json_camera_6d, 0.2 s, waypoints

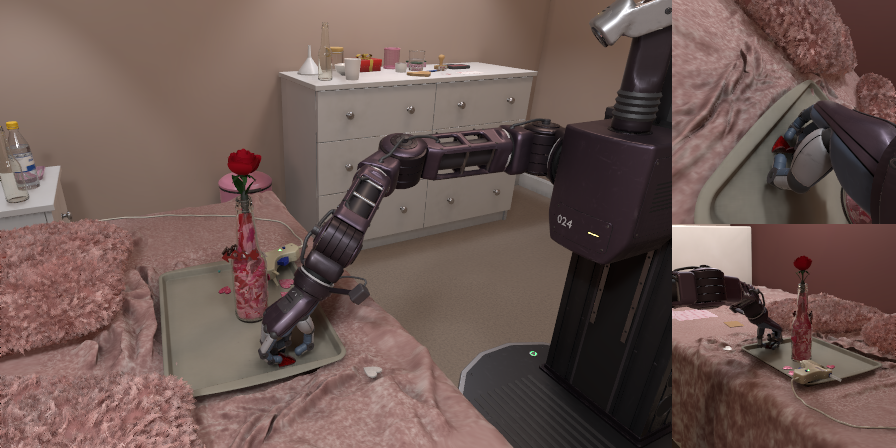R -74 214 754, 1 90 43, -87 22 -44, 11, tips 14 23 89, 14 57 91, 5 37 55, -9 42 96, -18 34 45. Camera 514, 1 -91 -42
{"arm": {"position": [-0.074, 0.214, 0.754], "rotation": [0.487, 0.372, -0.790, -0.873, 0.216, -0.437], "gripper": 0.011, "thumb": [0.014, 0.023, 0.089], "index": [0.014, 0.057, 0.091], "middle": [0.005, 0.037, 0.055], "ring": [-0.009, 0.042, 0.096], "little": [-0.018, 0.034, 0.045]}}

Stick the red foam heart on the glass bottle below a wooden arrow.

{"arm": {"position": [-0.075, 0.215, 0.754], "rotation": [0.485, 0.412, -0.771, -0.872, 0.170, -0.458], "gripper": 0.012, "thumb": [0.014, 0.022, 0.090], "index": [0.014, 0.057, 0.092], "middle": [0.005, 0.037, 0.056], "ring": [-0.009, 0.041, 0.097], "little": [-0.018, 0.034, 0.045]}}
